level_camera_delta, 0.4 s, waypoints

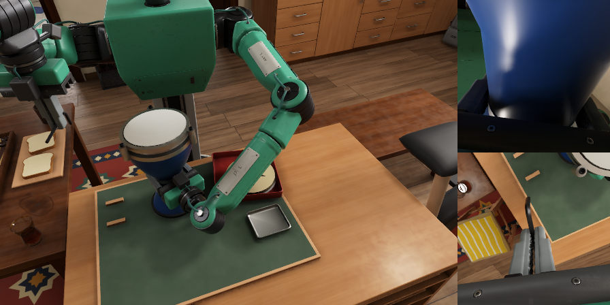R -351 358 492, 0 100 0, 100 0 2, 4. L -207 622 620, -63 -9 77, -77 0 -63, 82. Base. Camera 753, -3 68 74, 100 4 0

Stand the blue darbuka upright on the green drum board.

R500499501500500500496 L503503498500501499490 B500500500
